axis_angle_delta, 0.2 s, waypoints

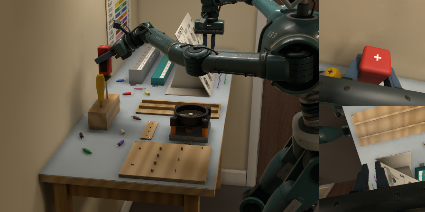R 350 -238 215, 0 -1 -100, 100 0 0, 16. L 738 -61 219, 86 0 -51, 0 -100 0, 42. Base. Camera 181 1768 809, 17 -91 -38, -98 -18 -1

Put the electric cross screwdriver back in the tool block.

right position: 0.0 0.0 0.1
left position: -0.1 0.1 -2.3; rotation: 0.41 0.90 0.14 0.3; gripper: 2.8
base: 0.0 0.0 0.0
